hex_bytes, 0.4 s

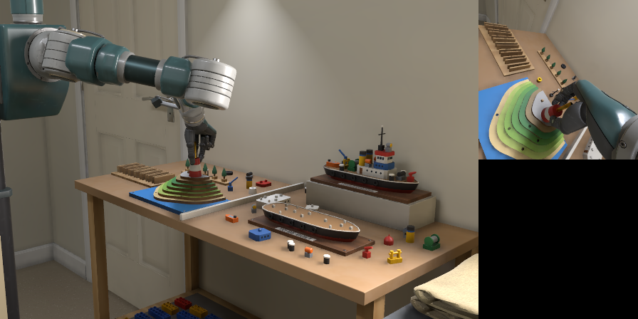R -130 359 1656, -6 100 1, 30 1 95, 21, tips 14 28 124, 24 63 126, 6 64 125, -10 42 56, -22 42 51. Base. Camera 1279, 0 21 98, 100 0 0

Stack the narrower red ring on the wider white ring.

7F77FF80C800800800B9A7F178581981186B81C81384680F800800800800800800800800800
